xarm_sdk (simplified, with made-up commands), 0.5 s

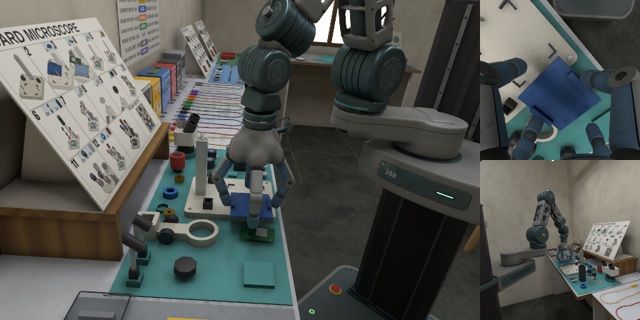R 439 -178 852, 0 0 -100, 67 74 1, 121, tips 0 -70 157, 49 0 158, 0 70 158, -48 0 158. Base. Camera 868 204 1215, -64 -63 -43, -72 69 7
arm.set_servo_cartesian([439.0, -178.5, 852.5, 179.7, -0.1, 137.6])
arm.set_gripper_position(643)
arm.move_thumb(0.0, -69.9, 157.3)
arm.move_index(49.0, 0.0, 158.0)
arm.move_middle(0.0, 70.4, 157.6)
arm.move_ring(-47.9, 0.0, 158.1)
base.move(0.0, 0.0, 0.0)

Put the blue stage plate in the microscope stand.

arm.set_servo_cartesian([380.8, -246.9, 838.6, 180.2, -0.2, 136.2])
arm.set_gripper_position(646)
arm.move_thumb(0.0, -70.2, 157.3)
arm.move_index(41.3, 0.0, 157.0)
arm.move_middle(0.0, 69.9, 157.6)
arm.move_ring(-40.2, 0.0, 157.0)
